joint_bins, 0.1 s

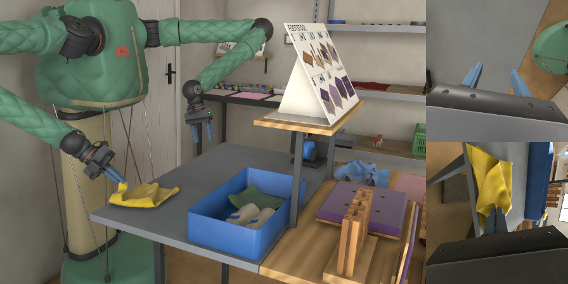R joints 51 95 -107 137 -32 -33 12, 445 -426 860, 76 23 -61, 58 17 79, 2. L joints 96 28 -126 135 -127 69 27, 499 40 902, 26 -1 -97, -97 0 -26, 60. Torso joints 764. Base. Camera 1311 -1423 1385, -44 85 -28, 88 47 2

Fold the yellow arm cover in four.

128 119 131 132 147 108 122 1 128 128 128 128 128 128 128 139 128 128 128 128
